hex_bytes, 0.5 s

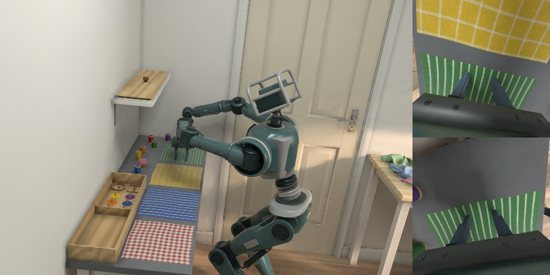R -47 959 2291, 0 100 0, 100 0 -7, 47. L -60 959 2100, -1 100 0, -100 -1 6, 47. Base. Camera 1752, 3 36 93, 100 -9 0

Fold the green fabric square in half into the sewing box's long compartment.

7FF8008137FC806800A9C8007FA8067F98037FEAC3800800800
